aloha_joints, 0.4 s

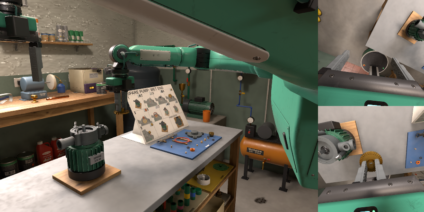R joints 93 42 -89 85 -88 92 -120, 669 -259 1068, 0 1 -100, -29 -96 -1, 21. L joints 114 33 -99 80 -71 97 -133, 657 193 1224, 0 0 -100, 0 -100 0, 110. Torso joints 687. Base. Camera 229 518 1265, 33 -92 -21, -94 -34 -1
[1.984, 0.571, -1.729, 1.405, -1.243, 1.695, -2.314, 1.00, 1.615, 0.727, -1.554, 1.488, -1.540, 1.611, -2.090, 0.19, 0.687, 0.000, 0.000, 0.000]

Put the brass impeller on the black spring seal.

[1.988, 0.570, -1.727, 1.402, -1.240, 1.700, -2.315, 1.00, 1.626, 0.478, -1.552, 1.238, -1.540, 1.615, -2.092, 0.12, 0.684, 0.000, 0.000, 0.000]
